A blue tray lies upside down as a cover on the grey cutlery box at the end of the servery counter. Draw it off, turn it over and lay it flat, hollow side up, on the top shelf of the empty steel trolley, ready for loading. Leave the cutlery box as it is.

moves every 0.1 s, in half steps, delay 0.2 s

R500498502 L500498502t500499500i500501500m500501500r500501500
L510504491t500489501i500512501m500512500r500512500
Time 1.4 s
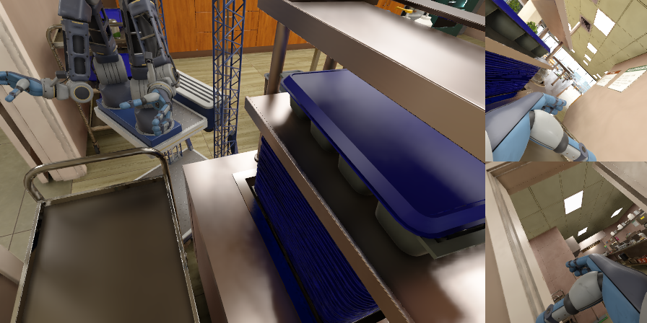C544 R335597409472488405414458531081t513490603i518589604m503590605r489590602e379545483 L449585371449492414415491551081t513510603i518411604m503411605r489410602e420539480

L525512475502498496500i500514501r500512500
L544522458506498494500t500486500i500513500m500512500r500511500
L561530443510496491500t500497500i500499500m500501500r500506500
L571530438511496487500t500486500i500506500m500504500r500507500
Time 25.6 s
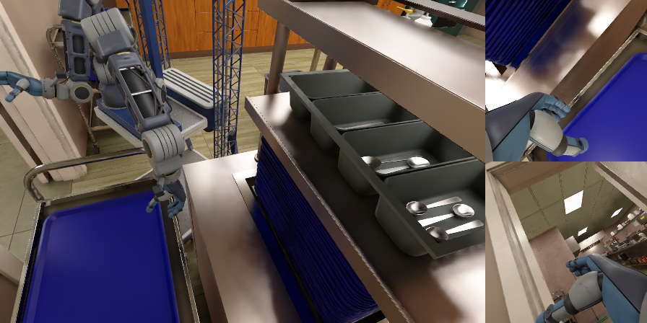C544 R335597409472488405414458531081t513490603i518589604m503590605r489590602e378545483 L458645348442577473429436472050t513492604i518430605m503429605r490429602e424558417

hold
L500500502
hold
hold
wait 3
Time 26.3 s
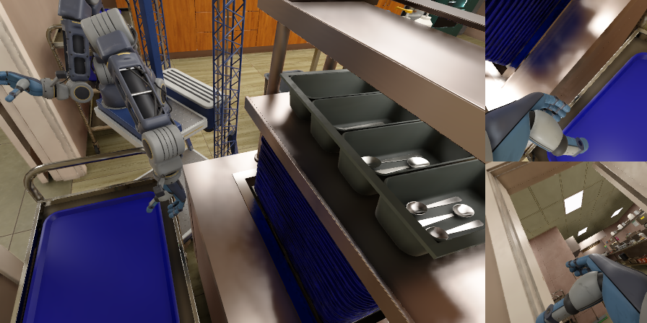C544 R335597409472488405414458531081t513490603i518589604m503590605r489590602e378545484 L458645348442577473429436472050t513492604i518430605m503429605r490429602e424558417

hold
hold
hold
hold
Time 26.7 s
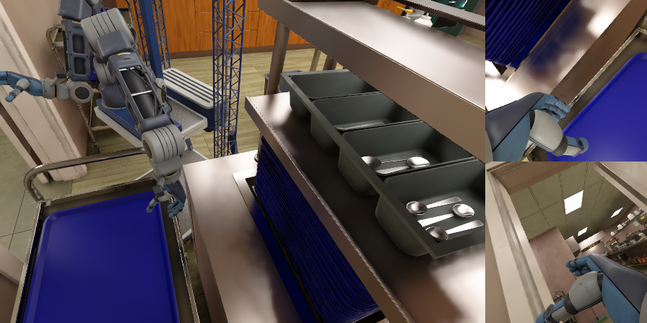C544 R335597409472488405414458531081t513490603i518589604m503590605r489590602e378545484 L458645348442577473429436472050t513492604i518430605m503429605r490429602e424558417

hold
hold
hold
hold
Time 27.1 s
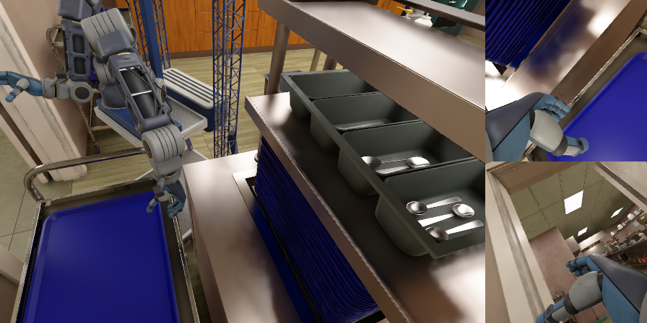C544 R335597409472488405414458531081t513490603i518589604m503590605r489590602e378545484 L458645348442577473429436472050t513492604i518430605m503429605r490429602e424558417

done
